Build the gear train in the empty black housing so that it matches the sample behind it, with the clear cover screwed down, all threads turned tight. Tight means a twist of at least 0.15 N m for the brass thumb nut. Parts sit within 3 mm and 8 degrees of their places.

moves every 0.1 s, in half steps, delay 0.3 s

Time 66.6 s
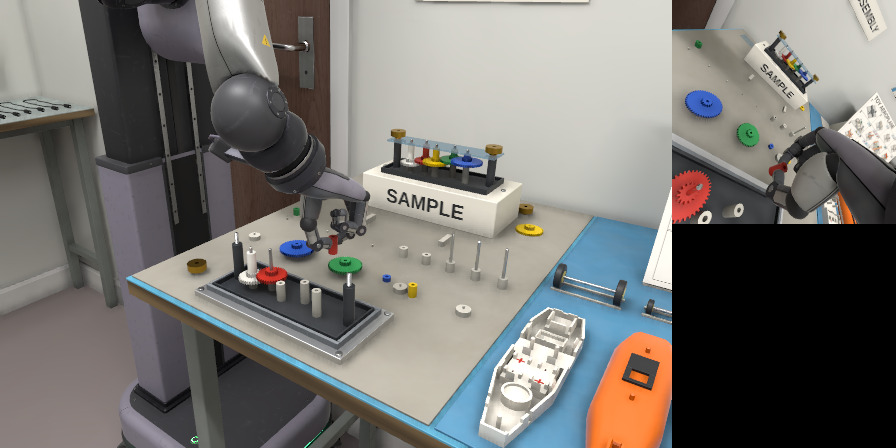C524 R500565386504600502581495559001t514528590i516547592m506538554r491536548e462461407

R456506504500476498500
R479512502500484500500
hold
hold
hold
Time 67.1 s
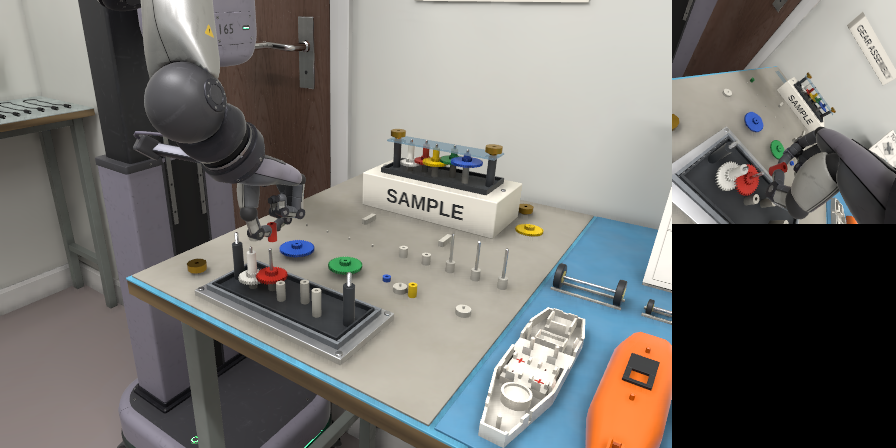C524 R482562388506600504561493579001t514528590i516547592m506538554r491536548e456458404

hold
R499502504
R499506504
R499508504
R499508504
R502506502
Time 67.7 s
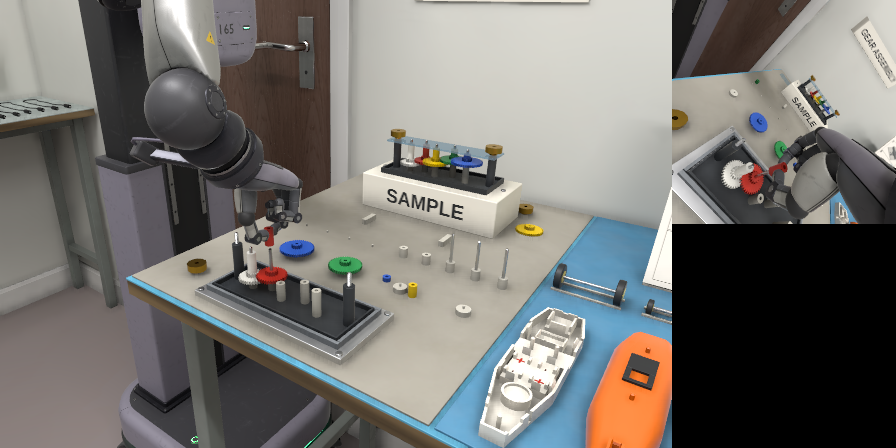C524 R481563388506600504559494580001t514528590i516547592m506538554r491536548e456459404

R502504502
hold
R500500502
hold
hold
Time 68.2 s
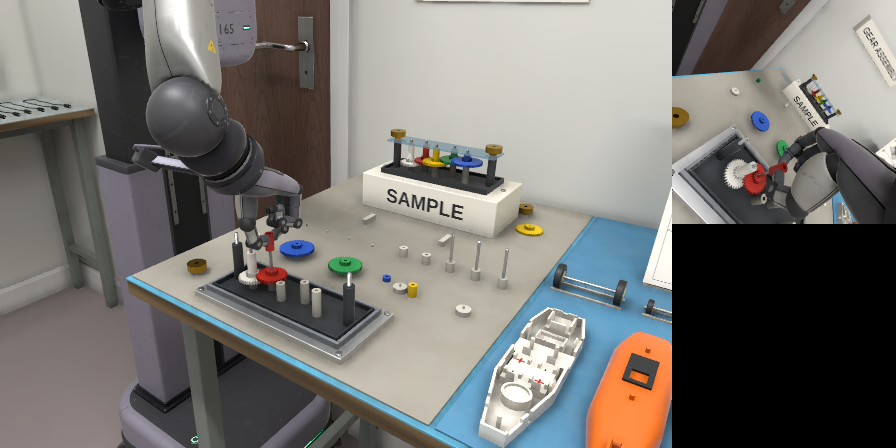C524 R481565388506600504559494580001t514528590i516547592m506538554r491536548e456460403

R500504502
R502510502
R502520502
R502526502
R500528502
R500524502
R500516500
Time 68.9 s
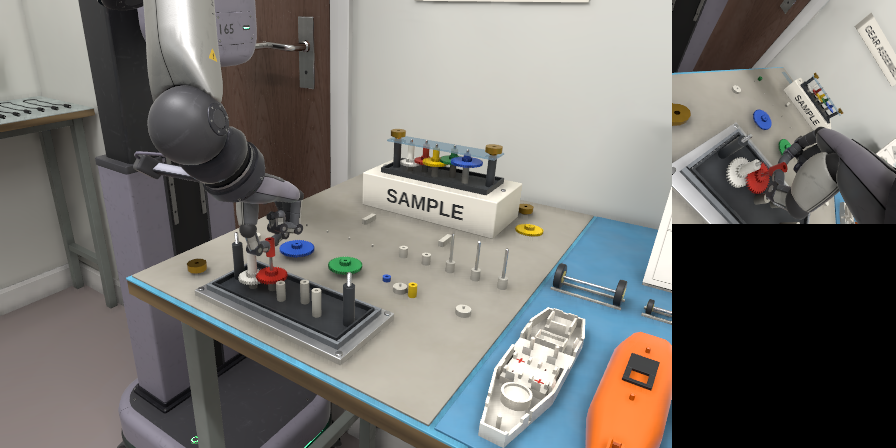C524 R481567388506600504559494580001t514528590i516547592m506538554r491536548e457462403

hold
R500502502
hold
hold
hold
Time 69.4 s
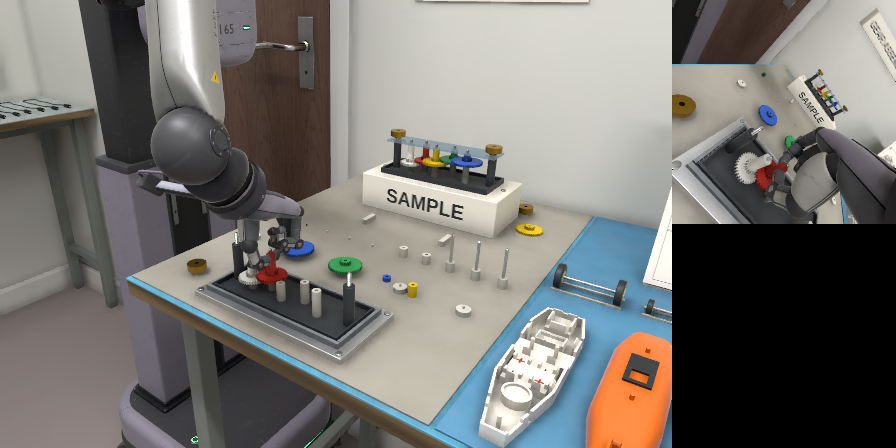C524 R481571388506600504559494580001t514528590i516547592m506538554r491536548e457466402

Rt501503499i501497498
Rt500501500i500499500
Rt500499500i500501500
Rt500498500i500502500
Rt500496500i500503500
Rt500495501i499504500
Rt500495500i499507500m500499504r500499503
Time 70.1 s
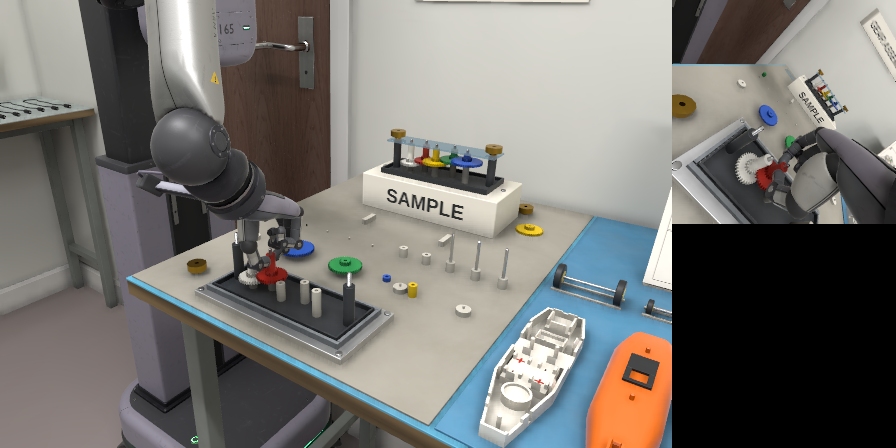C524 R481571388506600504559494580002t514527590i516547592m506538554r491536548e457466401

Rt500499500i499506500m500500505r500498505
Rm500500505r500498505
Rm500500505r500499504
R500496502r500500503
R500480502
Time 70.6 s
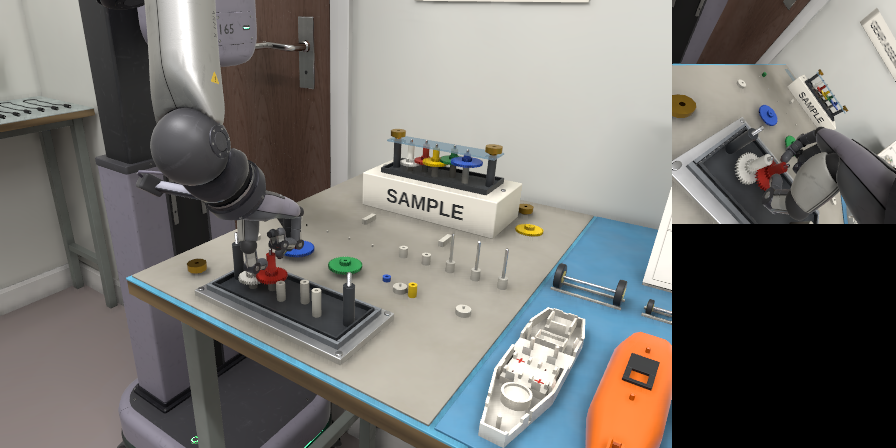C524 R481571388506600504559494580011t514522590i515554592m506537557r491535551e457466401

R502458502
R506422503
R515400507t500503500i500496500e493426535
R548408517500500502500t500502499i500497499e508436542
R582438526t500503500i500497500
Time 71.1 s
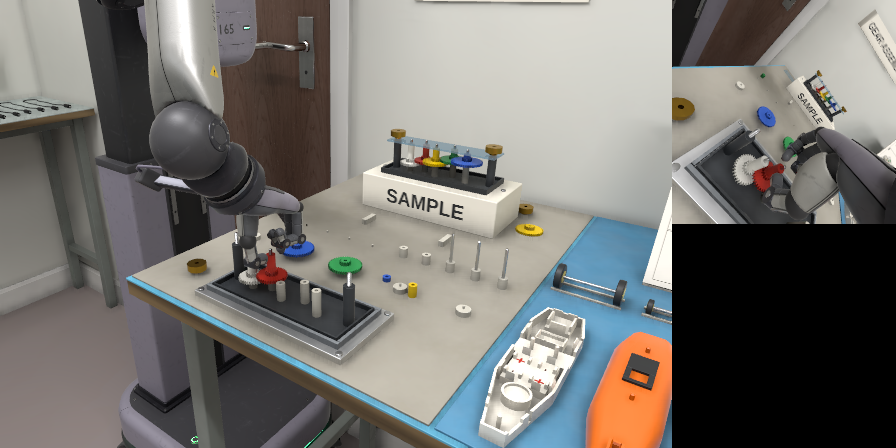C524 R481569388506600504559494580010t514523590i515556592m506537562r491534555e457464402

R614478534499500504500t500501499i500498499
R627508537497500504500t500501500i500499500
R631524540497500504500i500498499
R633530540497500504500t500500501i500500501
R632532542t500501500i500498500
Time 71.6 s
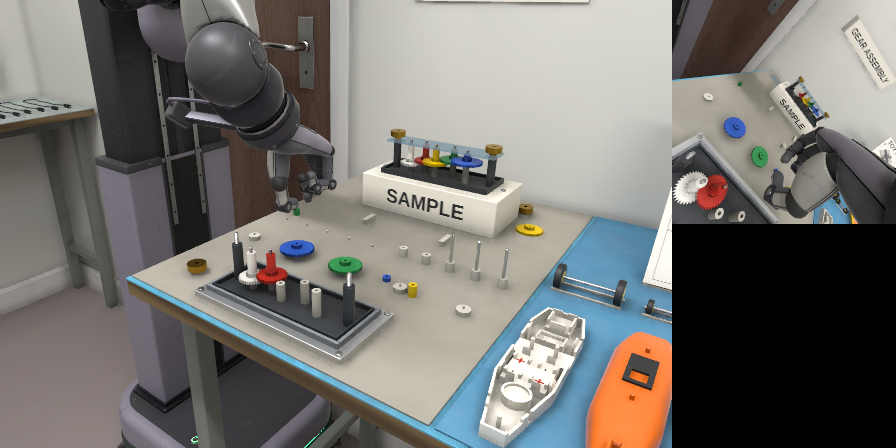C524 R493554391505600503559495580006t514526590i515553592m506537562r491534555e461453410

R632532542498500502500t500500501i500501500
R628532541498502502500
R619530537496502501500i500501500
R592534530
R559534520498500500500
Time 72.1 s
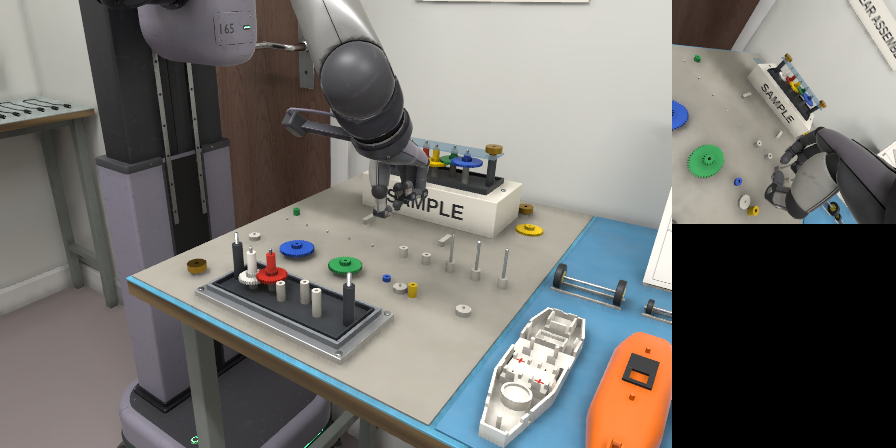C524 R520560399501600502559498581005t514527590i515551592m506537562r491534555e475465418

R529526510
hold
Rt500500499
hold
R500498502
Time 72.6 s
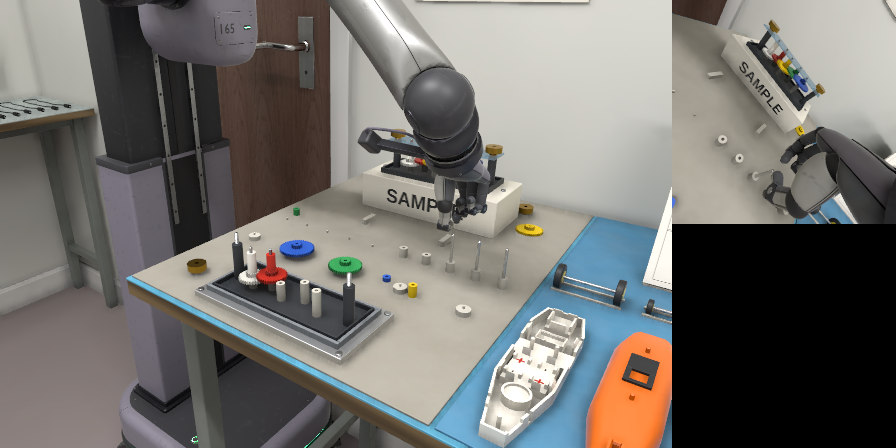C524 R538567404500600501559500580006t514526591i515552591m506537562r491534555e482479422

hold
R500504502
R500512502
R500522502
R500526500
R498524502
hold
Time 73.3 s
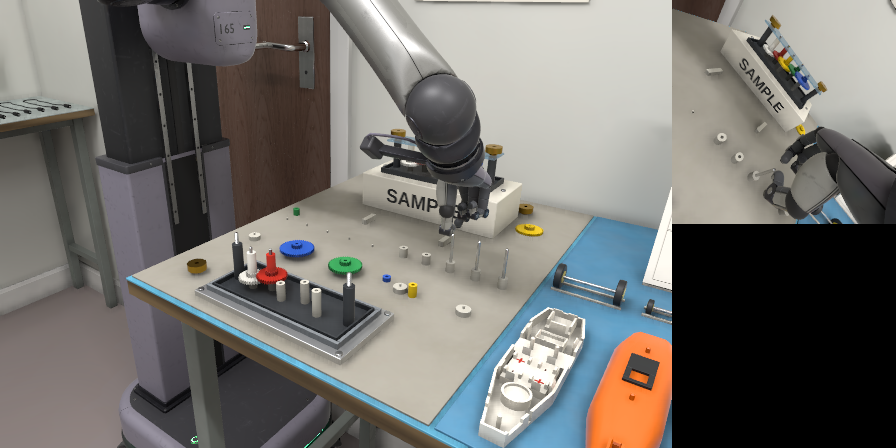C524 R538568404500600500559500580005t514526590i515552591m506537562r491534555e482480422

hold
R500500502
Rt500504500i500495500
hold
hold
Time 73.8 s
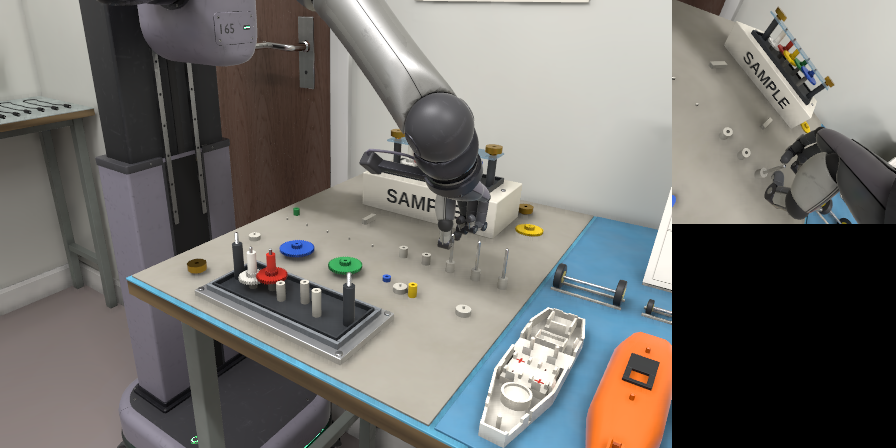C524 R538573404500600500560500580005t514526590i515552591m506537562r491534555e482484422

Rt500503500i500498500
Rt500499499i500498499
Rt501502498i501496498m500500498r500500498
Rt500499500i500499500m499500500r501500500
Rt500502500i500498500r500500499
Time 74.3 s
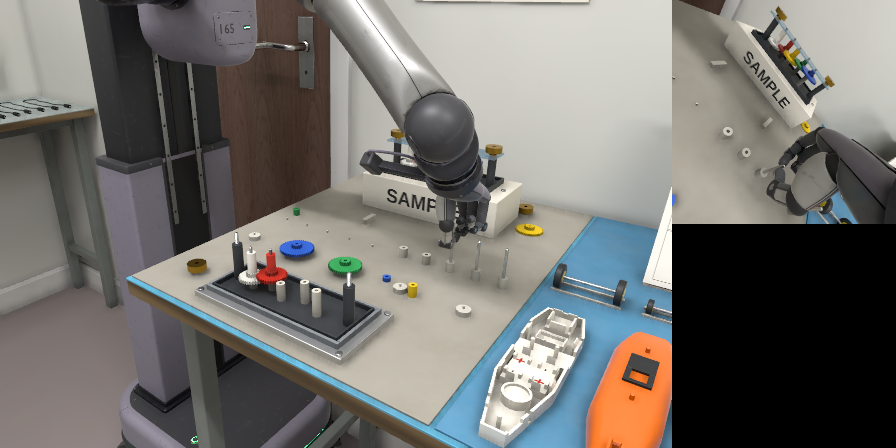C524 R538573404500600500559500580000t514531590i515548592m506537562r491534555e482484422

Rt500504499i500497499m500500497r500500498
Rm500500497
Rt501504499i501496498r500500498
Rm500500497r500500498
R500496502r500500498
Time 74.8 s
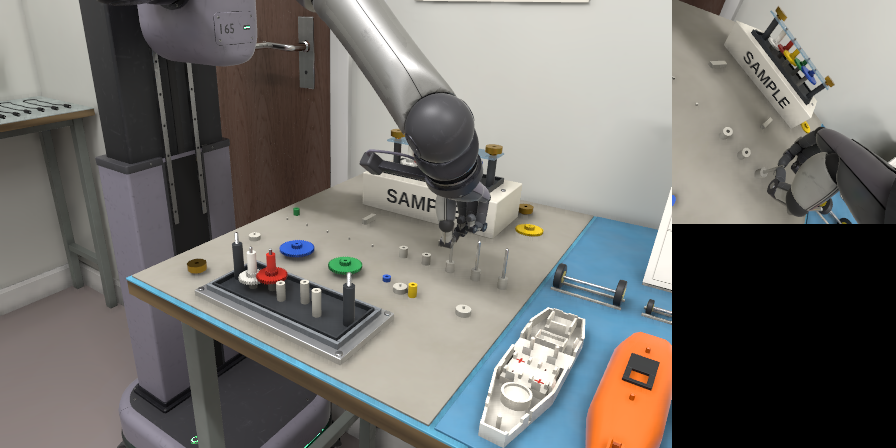C524 R538573404500600500559500580000t514531590i516545591m505537561r491534554e482484422

R500492502r500500498e495492495
R500488502t500504498m500500498r500500498
R500486502i500496498m500500498r500501498
hold
R500492502m500500498r500501498
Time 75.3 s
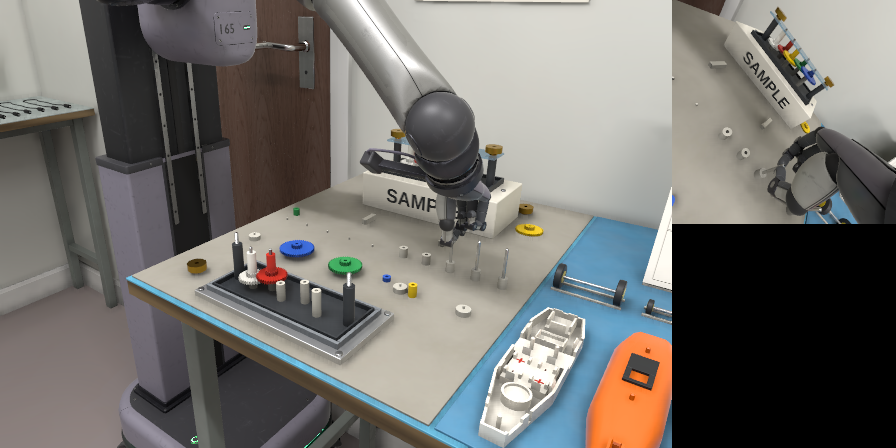C524 R538572404500600500559500580000t515532590i516545591m505537556r491534550e482484421

hold
hold
Rt501502499i500498499m500501500r500501499
Rt501501500m500500501r500501501
Rm500500502r500500502
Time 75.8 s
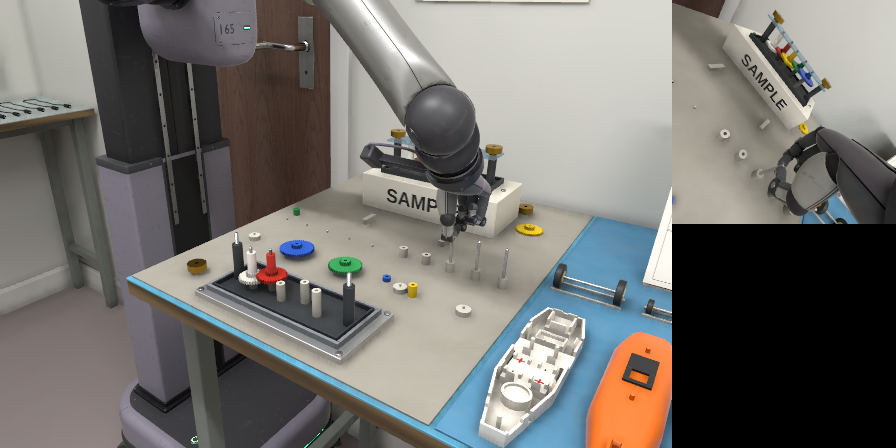C524 R538571404500600500560500580000t514532590i516545591m505537553r491535548e482482421

R500502502m500500503
R500506502r500499502
R500510502
R498510502i500499499m500500501
Rt500501500i500499500m500500499
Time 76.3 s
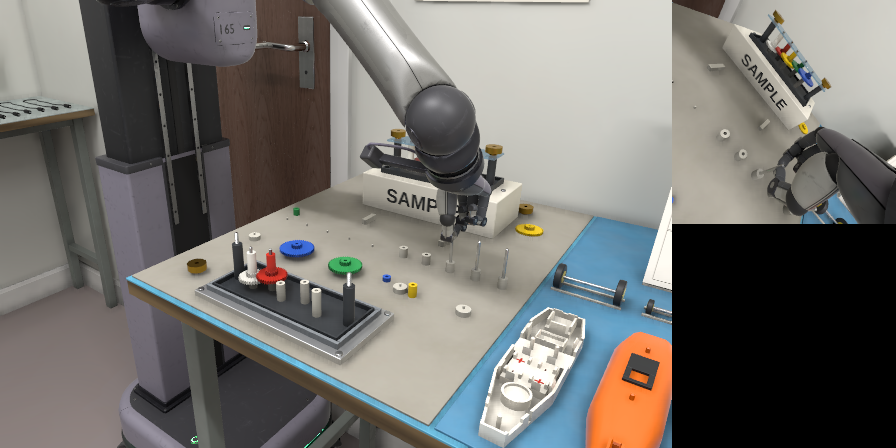C524 R538571404500600500559500580000t515532590i516545591m505537555r491535549e482482421

Rt500499500i500501500r500500499
Rt500498500i500502500m500500499
Rt500496500i500503500
Rt500495500i499504500
Rt500497500i499505500m500500502r500500502
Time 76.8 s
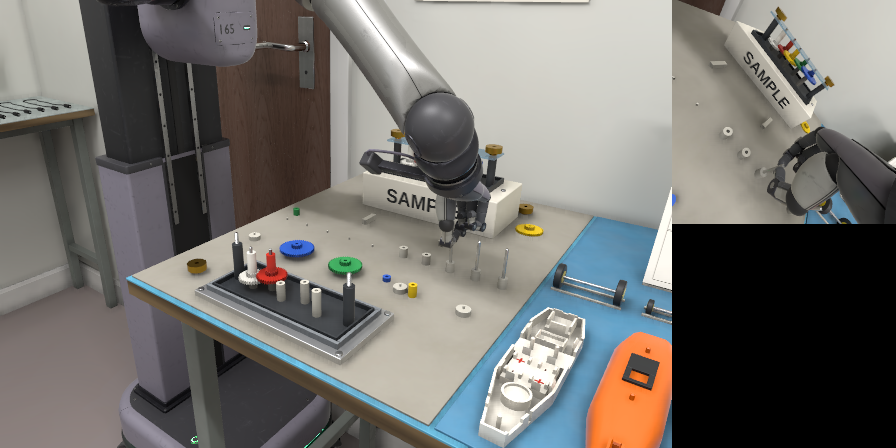C524 R538573404500600500559500580000t515531590i516546591m505537555r491535550e482484421

Rm500499504r500499504
Rr500499505
Ri500501500m500500504
Rm500500503r500500502
R500488502r500500501
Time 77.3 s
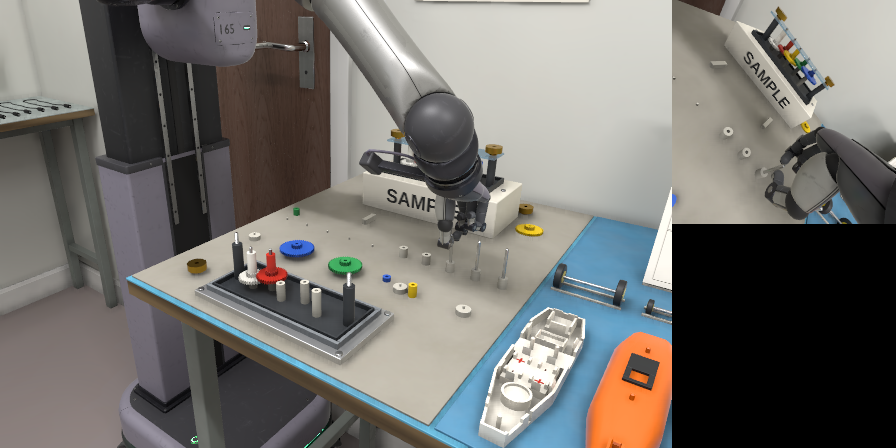C524 R538573404500600500559500580004t515527590i515551591m505537558r491534552e482484421

R500480502m500500502r500500501
R499472504
R499470504
hold
R500488502
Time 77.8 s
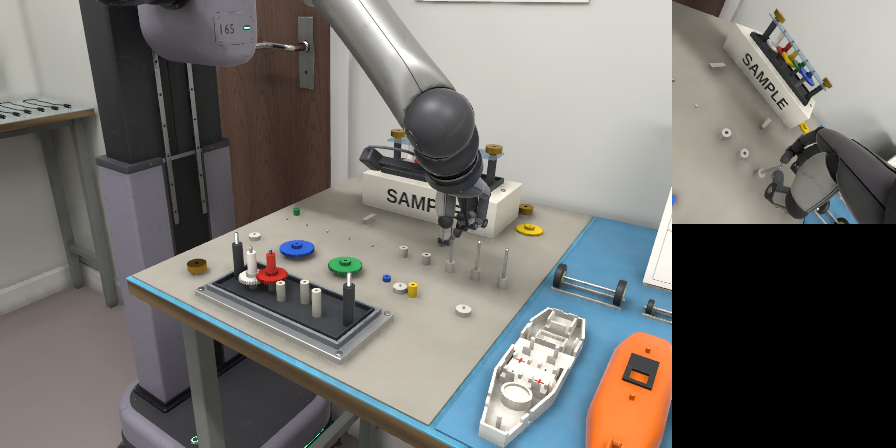C524 R538571404500600500560500580005t514527590i515552591m505536562r491534555e482483421

hold
hold
R500490502
R500486502498500502500
R500492502
R499504504
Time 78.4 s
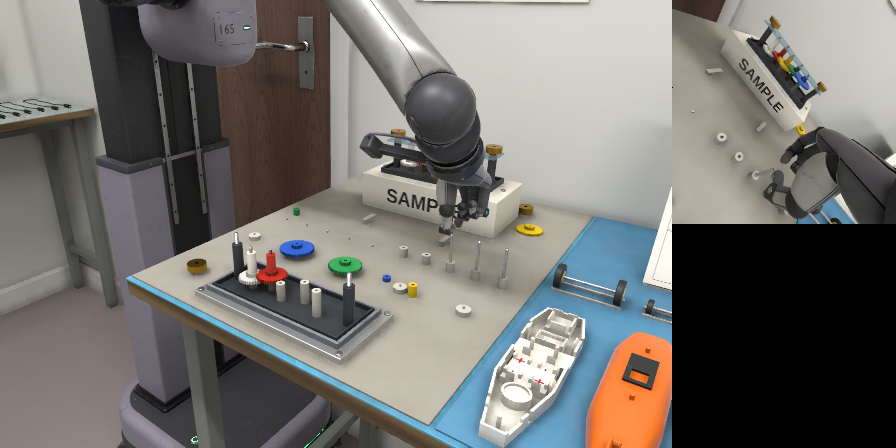C524 R538568404500600500560500580005t514527590i515552591m505536562r491534555e482480422

R500508502500500500500
hold
hold
hold
hold
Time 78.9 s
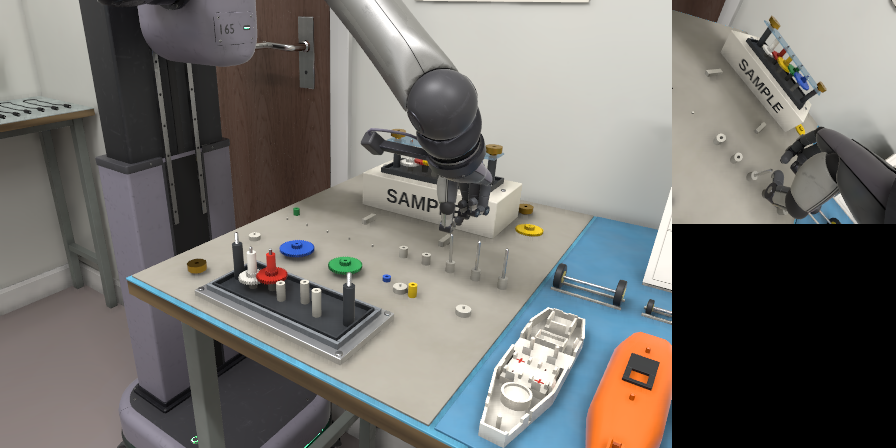C524 R538567404500600499559501580005t514527590i515552591m505536562r491534555e482479422

R498506502
R496516501
R496524501
R496526501
hold
R498510502
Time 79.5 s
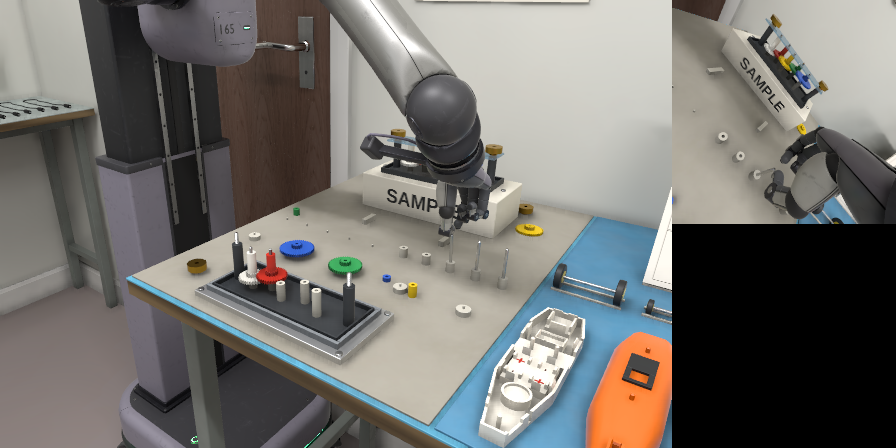C524 R538569404500600500559500580005t514527590i515552591m505536562r491534555e482481422

R500502502
Rt500504500i500496500
Ri500495500
Rt500504500
Rt500499500i500499500
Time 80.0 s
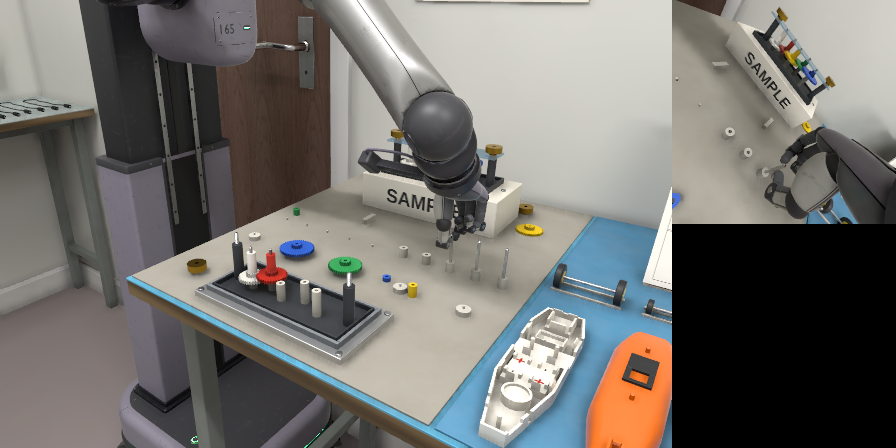C524 R538573404500600500560500580005t514527590i515552591m505536562r491534555e482483421

Rt500502499i500497499m500500498r500500499
Rt500499500i500499500m499500500r500500501
Rt500502499i500497499m500500499r500500499
Rt501504498i501495498m500500497r500500497
Rm500500497r500500497
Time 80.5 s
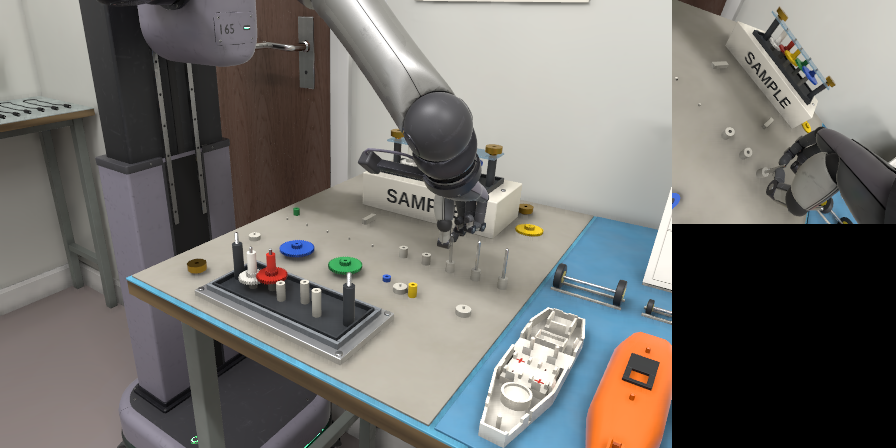C524 R538573404500600500560500580000t515530590i515548592m505536562r491534555e482483421

Rt500503499m500500497
Rm500500497r500500498
R498494502r500500498
R498490502t500503499m500500497r500500498
R500486502r500500498
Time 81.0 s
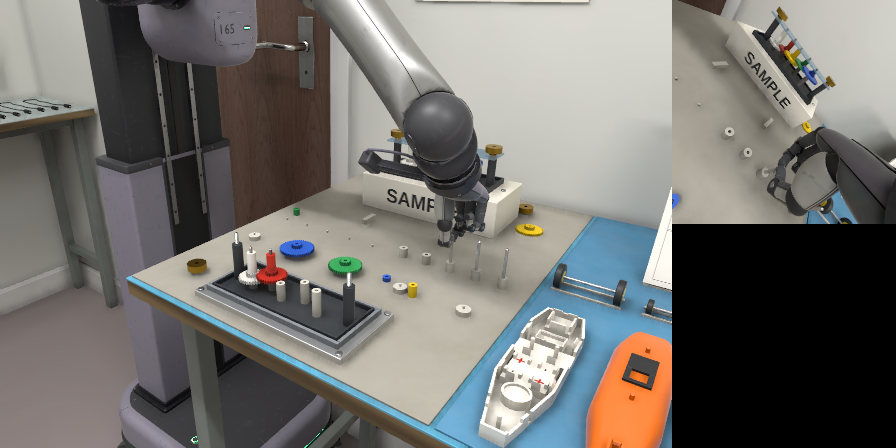C524 R538573404500600500559500580000t515532589i516545591m505536559r491534552e482484421

R500486502i501496498m500500498r500501498
Rt501504499m500501498
Rr500501498
Ri500496498
hold
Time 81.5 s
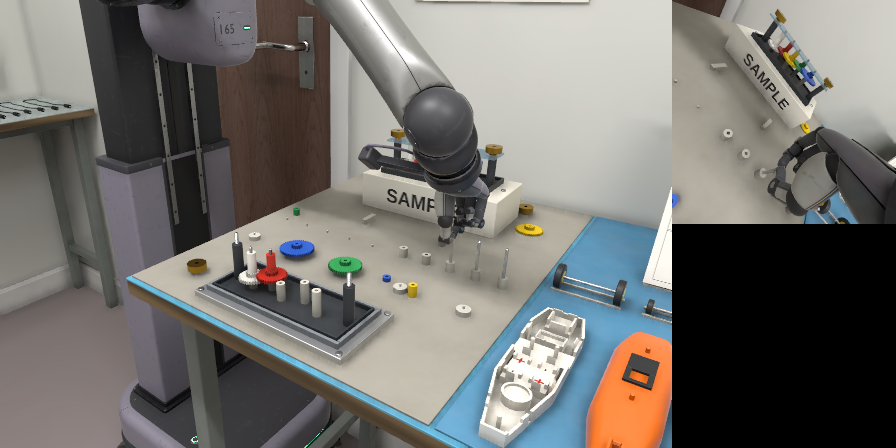C524 R538571404500600500560500580000t515532590i516545591m505536555r491534550e482482422

hold
R500488502t500504498i501495498r500501499
R498478502
R488470498
R475470493
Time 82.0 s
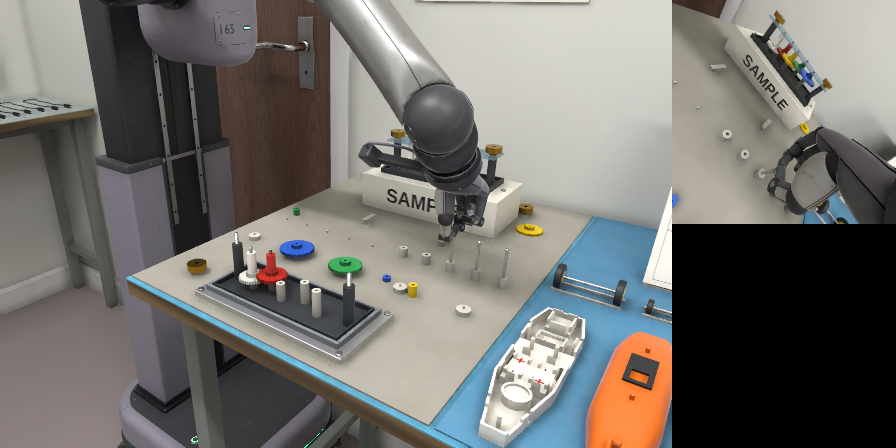C524 R538571404500600500560500580000t515532590i516545591m505537553r491535548e482482422

R447474479502500498500
R419480468e468450467
R396482459504500499500
R383482455
R379482454504498499500
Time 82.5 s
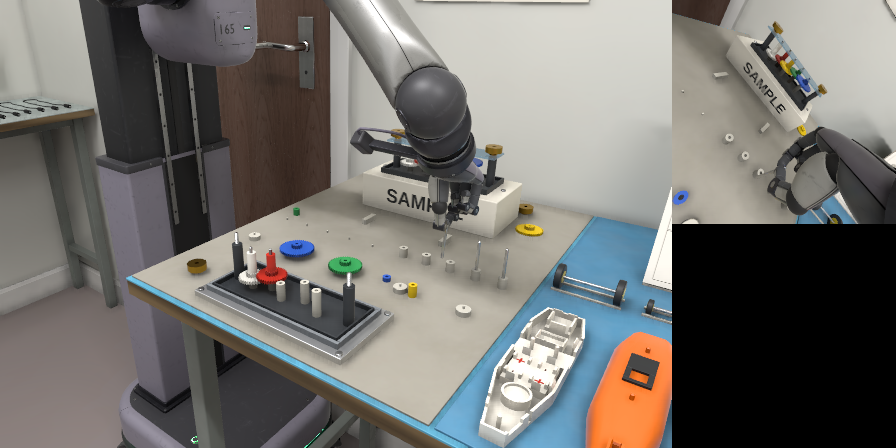C524 R534566402500600500560500580000t515532590i516545592m505537553r491536547e481476421

R377482454
R377484454504500499500
R377484454e441472458
R383484455504500499500e441478460
R392486459e446486465
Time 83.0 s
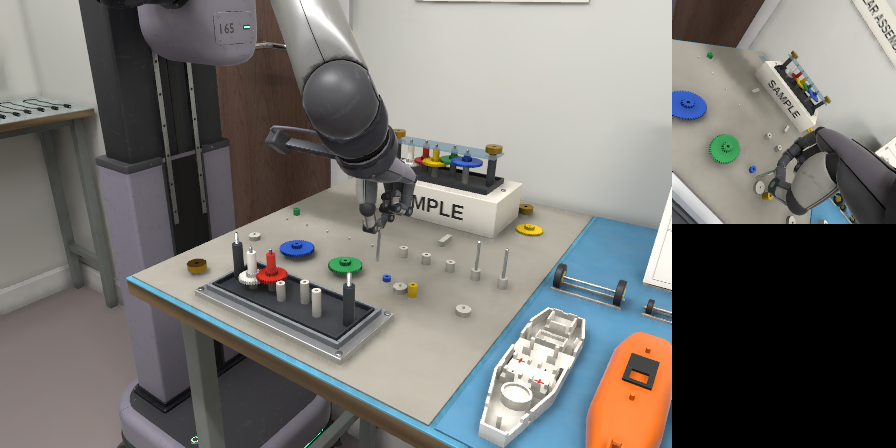C524 R511563393502600502559497580000t515532590i516545592m505537553r491536547e471465413

R418500470e461500472
R447514481
R473516493
hold
hold
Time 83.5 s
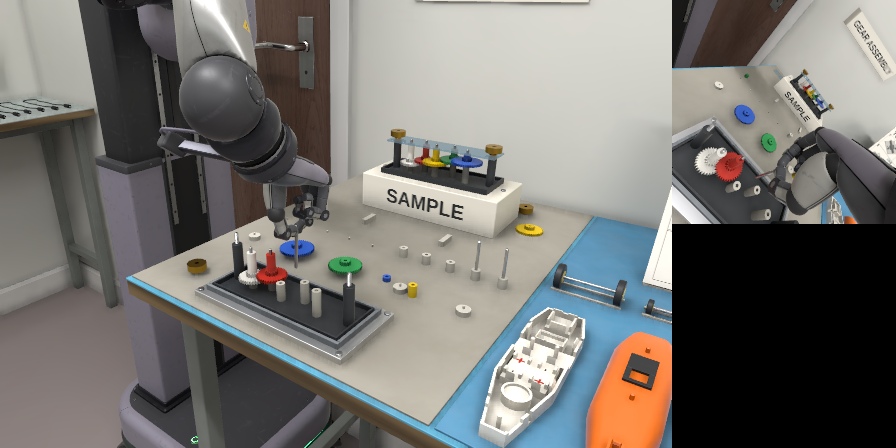C524 R487560383503600505559495580000t515532590i516545592m505537553r491536547e460461405

hold
hold
R500500502500500498500
R500500502501500496500
R500502502501500494500
R500502502
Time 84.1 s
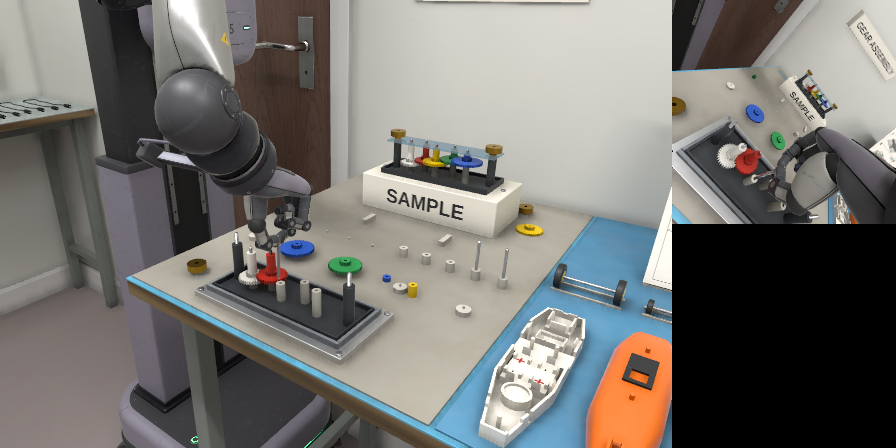C524 R484562382502600505559495580000t515532590i516545592m505537553r491536547e458463403

R500504502501500496500
R500506502501500496500
R500506502
R500506502
R500504502
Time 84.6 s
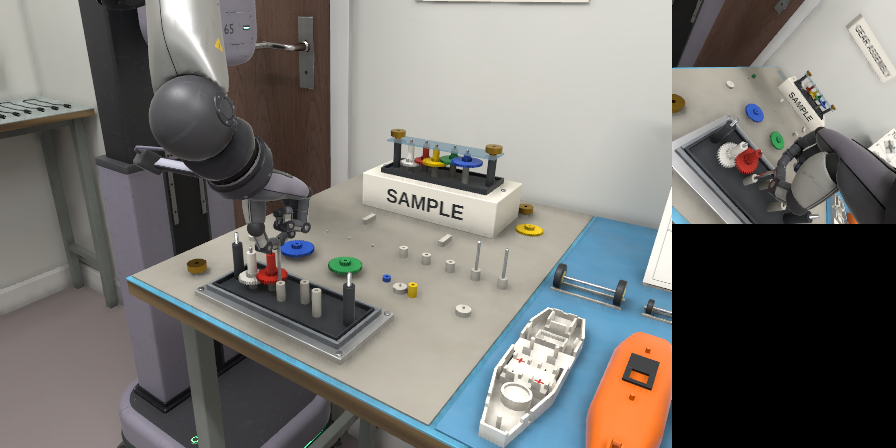C524 R484563382506600506559492580000t515532590i516545592m505537553r491536547e457463402

hold
hold
hold
R500506502
R500516502500500502500
R500524502
